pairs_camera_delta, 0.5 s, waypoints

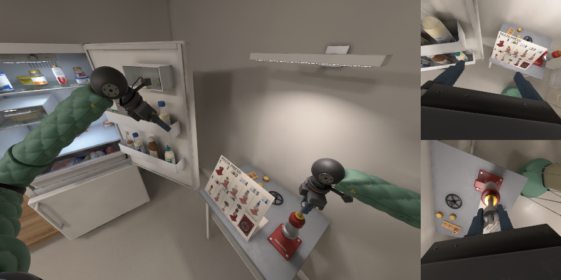R 395 281 587, 0 84 54, -38 50 -78, 29. L -206 -71 570, 38 43 82, 70 45 -56, 110. Base. Camera 1685, 0 -84 -54

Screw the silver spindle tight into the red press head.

R: position x=-2 y=+0 z=+0 rotation rx=+0.1 ry=-0.8 rz=-0.6 grip=+13 | L: position x=+0 y=+0 z=+0 | base forward=+0 left=+0 turn_left=+0.0
